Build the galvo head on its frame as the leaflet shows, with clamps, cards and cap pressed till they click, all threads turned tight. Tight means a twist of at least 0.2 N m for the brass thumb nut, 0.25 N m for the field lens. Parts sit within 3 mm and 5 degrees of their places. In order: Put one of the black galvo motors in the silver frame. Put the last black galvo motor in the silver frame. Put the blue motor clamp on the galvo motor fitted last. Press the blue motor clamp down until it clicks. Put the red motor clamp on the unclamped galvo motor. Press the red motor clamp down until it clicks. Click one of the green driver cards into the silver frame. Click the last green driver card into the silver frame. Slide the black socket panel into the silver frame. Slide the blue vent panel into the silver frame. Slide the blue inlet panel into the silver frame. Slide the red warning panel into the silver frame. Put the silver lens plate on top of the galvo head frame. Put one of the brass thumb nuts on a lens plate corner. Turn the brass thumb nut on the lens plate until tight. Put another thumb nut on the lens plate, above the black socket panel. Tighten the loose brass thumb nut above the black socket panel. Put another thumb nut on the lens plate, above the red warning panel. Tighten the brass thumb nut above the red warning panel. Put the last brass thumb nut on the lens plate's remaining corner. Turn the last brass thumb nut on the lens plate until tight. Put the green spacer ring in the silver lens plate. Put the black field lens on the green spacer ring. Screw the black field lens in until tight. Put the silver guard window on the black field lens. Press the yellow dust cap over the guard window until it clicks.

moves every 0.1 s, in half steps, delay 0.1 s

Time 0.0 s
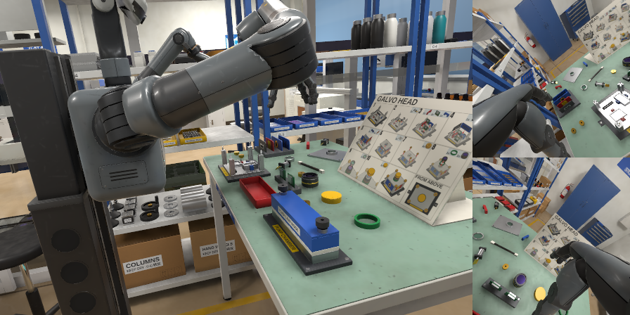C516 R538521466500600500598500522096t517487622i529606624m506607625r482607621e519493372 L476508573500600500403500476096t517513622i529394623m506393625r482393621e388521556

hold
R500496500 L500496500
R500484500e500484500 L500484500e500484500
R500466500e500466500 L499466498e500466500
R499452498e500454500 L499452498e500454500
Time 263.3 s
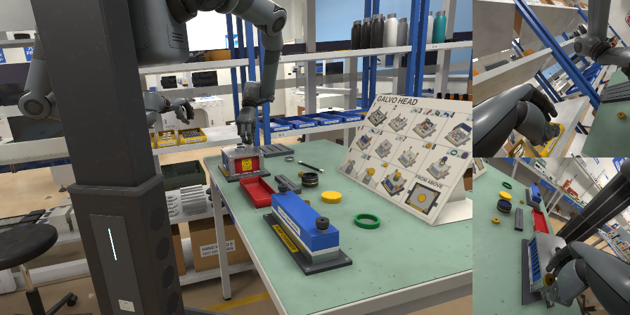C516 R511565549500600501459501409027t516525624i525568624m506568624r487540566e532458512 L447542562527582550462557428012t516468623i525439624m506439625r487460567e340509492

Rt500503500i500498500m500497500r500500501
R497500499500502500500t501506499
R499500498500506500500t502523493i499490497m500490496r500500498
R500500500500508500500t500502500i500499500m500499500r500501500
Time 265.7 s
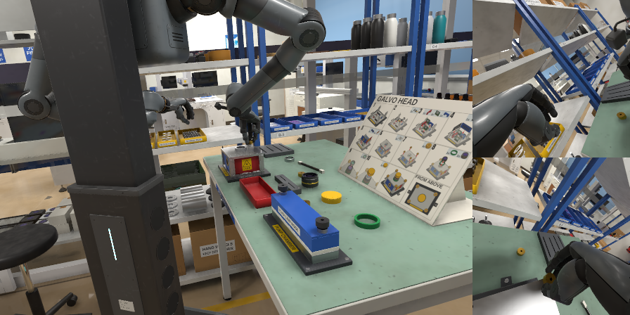C516 R510566549499600500554500584018t517529623i525564624m506564624r487541559e552474470 L447542562527582550462557428012t516468623i525439624m506439625r487460567e340508492

R500498500499512498500t502509498i500496499m500495499r500501500
Rt502515496i499493498m500492497r500501499
Rt502511498i500495499m500494498r500501498
Rt501507498i500497499m500496498r500500499
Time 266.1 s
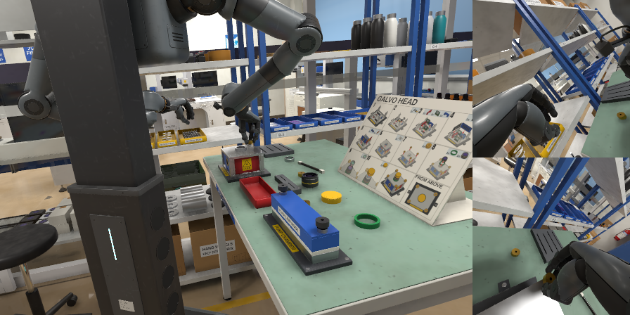C516 R510566549500600500566500575017t517530623i525564624m506564624r487542559e550477471 L447542562527582550462557428012t516468623i525439624m506439625r487460567e340508492

R498500501500498500500t500502500i500499500m500499500
R498500501500492500500t500499500i500501500m500501500r500500501e505488503
R500500500500478500500t500498500i500502500m500502500r500500501
R500500500500460500500t500498500i500502500m500502500
R500500500501432502500t500498500i500502500m500502500
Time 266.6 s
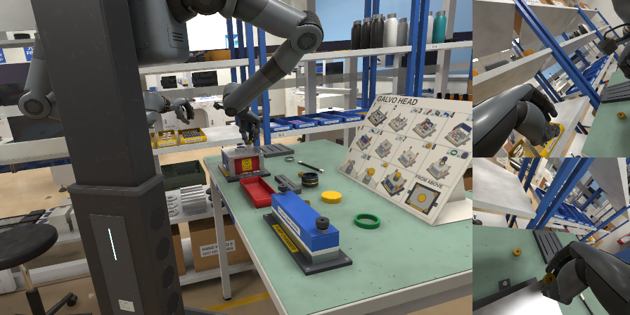C516 R510566549500600500560500580020t517528624i525565624m506565625r487542558e551475471 L447542562527582550462557428012t516468623i525439624m506439625r487460567e340508492

R499500498501406502500i500502500e525444478
R501500496500394500500m500502500r500500501
R501500497500388500500r500499502
R502500499501388502500t500499500r500499504
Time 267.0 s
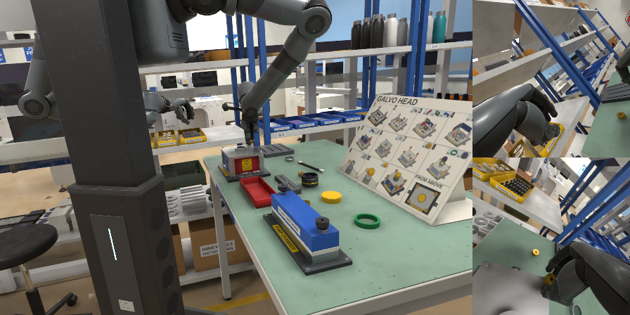C516 R510566548501600500501500600024t517526624i525567624m506568625r487542559e555465467 L447542562527582550462557428012t516468623i525439624m506439625r487460567e340509492

R502498499501390502500i500501500r500499505
R503498501501388502500r500499505e488456577
R503498501498388501500t500499500
R504500499498388501500
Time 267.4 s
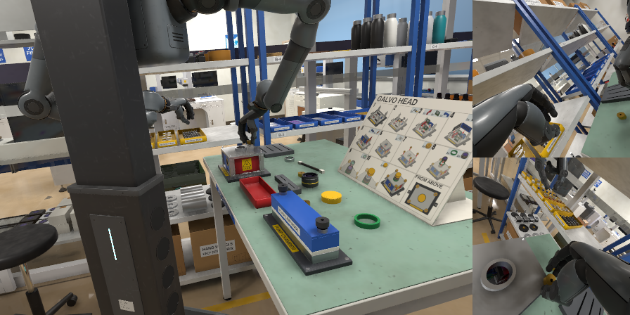C516 R510566548501600501435500576026t517526624i525568624m506568625r487541563e555456477 L447542562527582550462557428012t516468623i525439624m506439625r487460567e340508492

R504500499498390501500r500500501
R504500499497390499500
R503498501497396499500r500500501
R501498502498418501500
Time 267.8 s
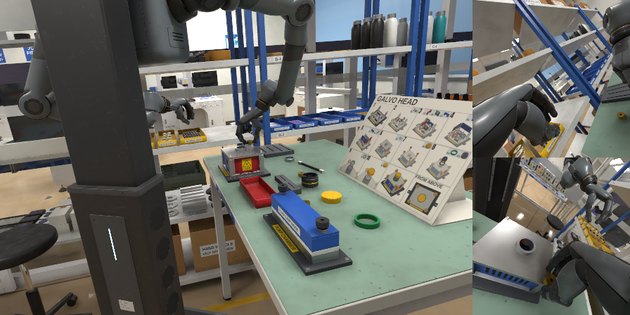C516 R511566548501600501400501494027t517525624i525569624m506568625r487540566e548455494 L447542562527582550462557428012t516468623i525439624m506439625r487460567e340508492

R499500503498446501500
R501500502499472498500
hold
hold
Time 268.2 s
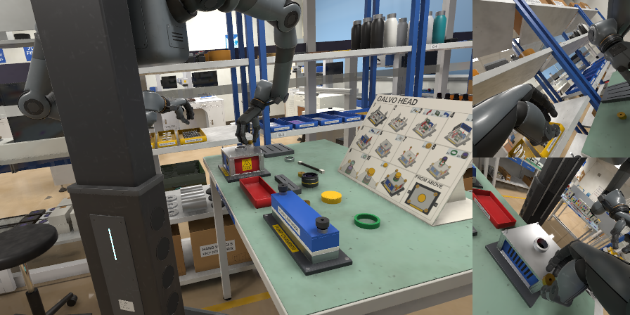C516 R510566548500600501412501453027t517525624i525569624m506569625r487540566e541457503 L447542562527582550462557427012t516468623i525439624m506439625r487460567e340508492

R500500500500500500500
hold
Rt500503500i500498500m500497500
R498500501500504500500t500505499m500497499
